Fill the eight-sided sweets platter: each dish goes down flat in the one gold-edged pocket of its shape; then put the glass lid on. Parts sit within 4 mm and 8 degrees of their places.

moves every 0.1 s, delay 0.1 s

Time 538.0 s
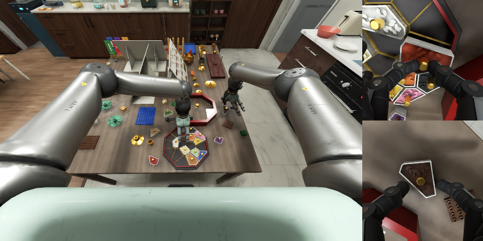C556 R582662394516598511567497425036t500473645i523603629m500526647r477603629e582558319 L501663343501600496496504600008t500515644i523422645m500489646r477422645e439556323 E500556

L499509498
L499505499
L499502499
hold
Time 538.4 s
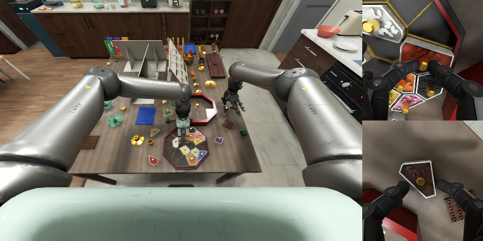C556 R582662394516598511567497425036t500473645i523603629m500526647r477603629e581558319 L501667343501600496496504600008t500515644i523422645m500489646r477422645e440558323 E500556

hold
L499499499
hold
R498502498t500504500m500495500 Lt500494498m500509497
R497507499t500506500m500494500 L499500499t500501500m500501500
R497511499m500494500 Lm500499500
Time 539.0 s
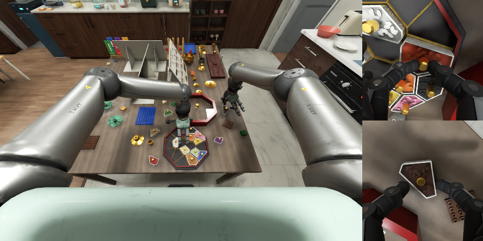C556 R582663394516598511567497425033t500474645i523603629m500524647r477603629e581558320 L501667343501600496496504600009t500515644i523422645m500488647r477422645e440559323 E500556

R497513499t500506500m500494500 L499500499t500501500
R498511498501500499500t500506500m500494500 Lt500501500m500499500
R499507497t500506500m500494500
R500502498t500506500m500494500 L499494498t500505500i500498499m500495500r500498499
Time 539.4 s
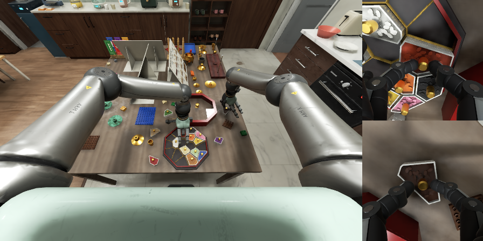C556 R581668394517598511567497426019t500481645i523603629m500517647r477603629e578562320 L501667343501600496496504600013t500517645i523422645m500487647r477422645e440559323 E500556

R500500498500500500500t500505500m500494500 L499483498t500509500i500487493m500489499r500488493
Rt500505500m500494500 L493472498500499500500t500512500i500483490m500487500r500483491
Rt500501500m500497499 L481464496500497500500t500508500i500483489m500491500r500484490
Rt500505498i500497502m500491496r500498502 L466469492500494500500t500504500i500487491r500486490
